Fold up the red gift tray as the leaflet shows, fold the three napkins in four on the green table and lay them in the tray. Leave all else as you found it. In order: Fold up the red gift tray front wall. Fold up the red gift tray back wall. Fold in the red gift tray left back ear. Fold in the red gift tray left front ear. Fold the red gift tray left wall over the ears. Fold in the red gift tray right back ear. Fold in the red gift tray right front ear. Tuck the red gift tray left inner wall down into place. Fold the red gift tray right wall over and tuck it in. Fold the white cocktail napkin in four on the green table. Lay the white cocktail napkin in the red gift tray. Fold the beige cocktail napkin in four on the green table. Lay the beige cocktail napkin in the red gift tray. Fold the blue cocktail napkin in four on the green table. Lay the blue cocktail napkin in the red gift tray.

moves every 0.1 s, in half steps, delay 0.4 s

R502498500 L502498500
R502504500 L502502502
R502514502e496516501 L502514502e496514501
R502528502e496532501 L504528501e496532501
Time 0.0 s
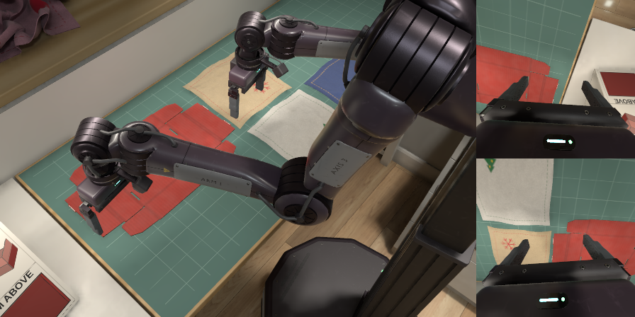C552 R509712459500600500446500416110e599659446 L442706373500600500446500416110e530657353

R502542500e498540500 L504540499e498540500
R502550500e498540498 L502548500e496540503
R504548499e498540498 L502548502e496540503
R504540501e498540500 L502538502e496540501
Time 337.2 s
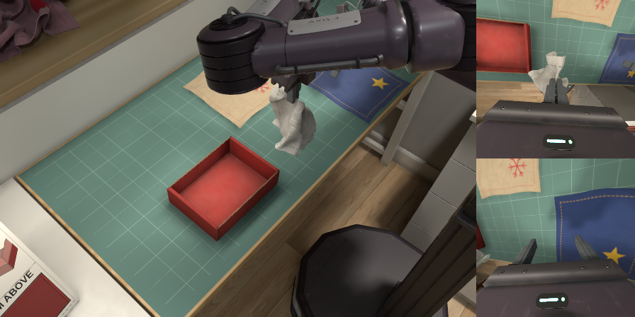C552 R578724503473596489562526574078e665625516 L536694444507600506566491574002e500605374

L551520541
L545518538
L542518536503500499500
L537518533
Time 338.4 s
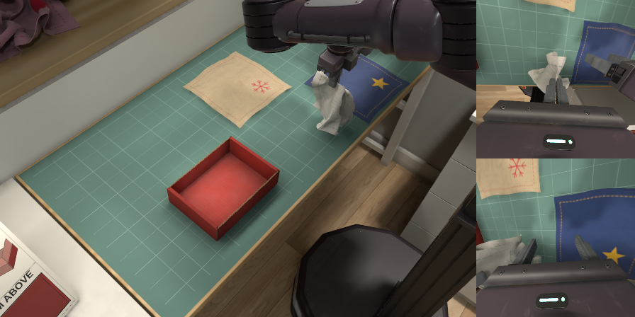C552 R578724503473596489562526574078e665625516 L566707472509599510566487574002e516616410

hold
hold
L498498495
hold
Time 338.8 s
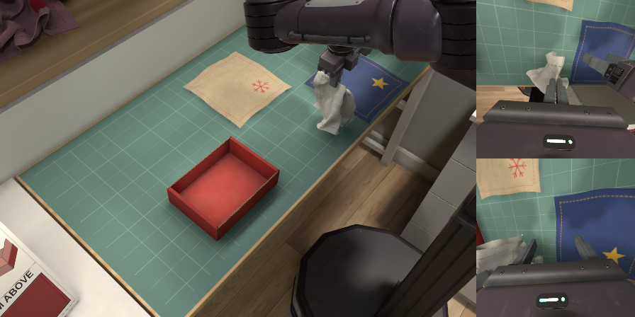C552 R578724503473596489562526574078e665625516 L566707472510599510566486574002e516616410

hold
hold
hold
hold
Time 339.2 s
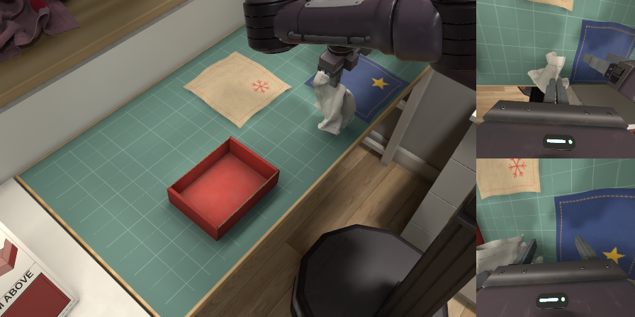C552 R578724503473596489562526574078e665625516 L566707472510599510566486574002e516616409

hold
hold
hold
L494506490499500502500
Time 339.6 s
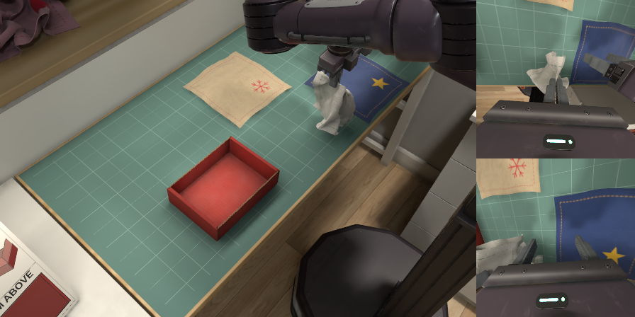C552 R578724503473596489562526574078e665625516 L566707472510599510566486574002e516616409

L486514483496500503500
L480520478495500504500
L476526478494500506500
L475532482494500506500
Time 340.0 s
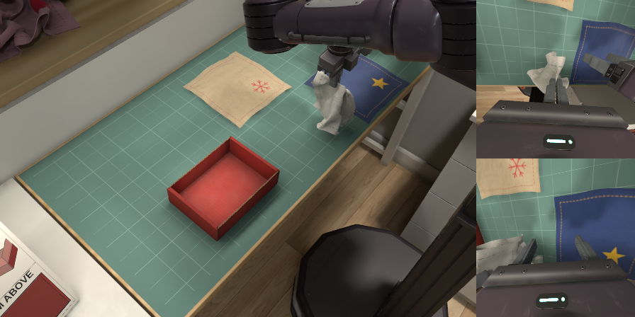C552 R578724503473596489562526574078e665625516 L566707472510599510566486574002e516616409

L480534491494500506500
L483534498496500507500
L481534501496500507500
L479536505498500508500
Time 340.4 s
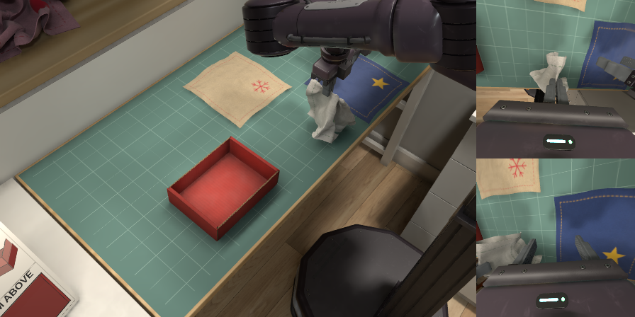C552 R578724503473596489562526574078e665625516 L561713468506600506567492574002e515617408

L478538507499500506500
L478536507500500504500
L481534510503500504500
L480534512503500504500
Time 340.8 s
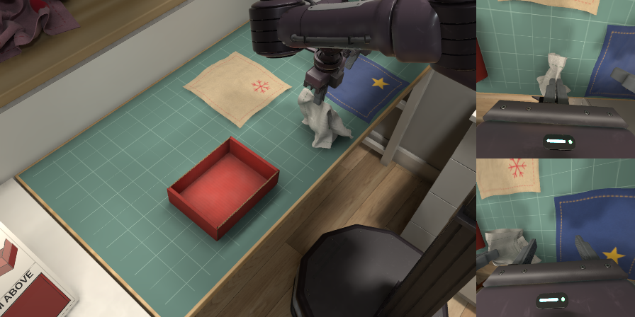C552 R578724503473596489562526574078e665625516 L556722468500600502567498574002e519620411

L482534513503500504500
L481532515
L481530515504500502500
L483524514
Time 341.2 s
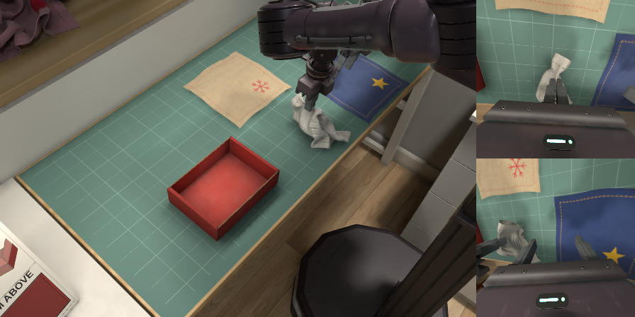C552 R578724503473596489562526574078e665625516 L551731471497600503567500574002e523623413

L488516509
L494506503501500503500
hold
hold
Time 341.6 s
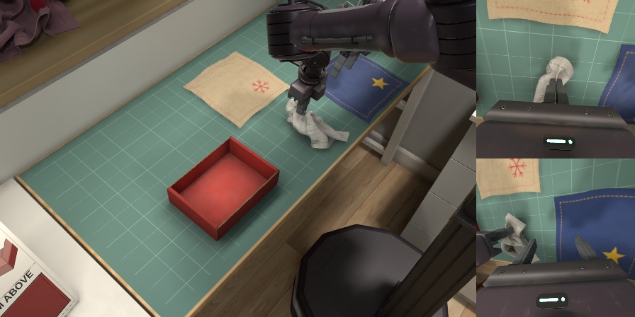C552 R578724503473596489562526574078e665625516 L548737474496600504567500574002e526625414

hold
R502498496500506500500 L498510499
R505498496497512496495 L497520501500500500510
R506500492497518494500 L500514500500500500506
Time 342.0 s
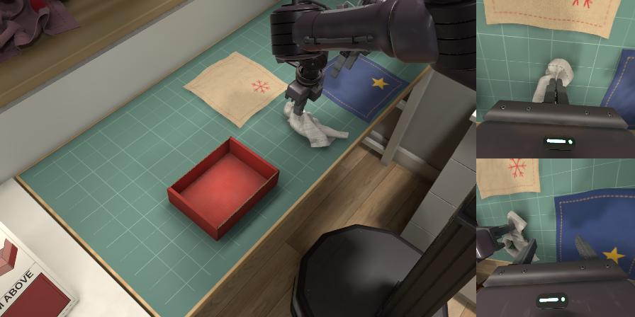C552 R578724503473596489562526574078e665625516 L546738476495600505567500574002e527626416

R507500490495524493491 L499502497500500500514
R508500489495526493500
R507500490496526491496 L499498497501500498512
R507500490496524491500 L499496497
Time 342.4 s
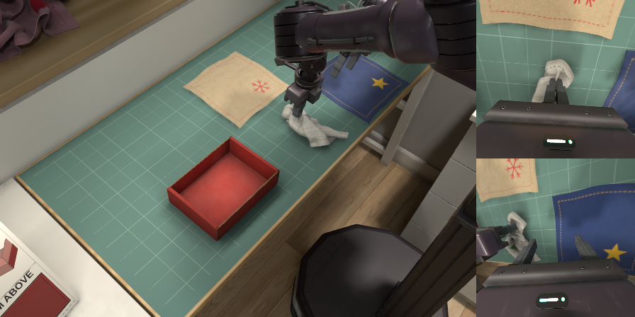C552 R578724503474596490569526568073e665625516 L546741476495600504567500574008e530627416

R506500489495526493496 L498488495503498499520
R507500488497526494500 L498464492506494497500
R507500488498526492497 L498440487509490491500e445470466
R505500487495526493500 L494440481510486490500e445470459
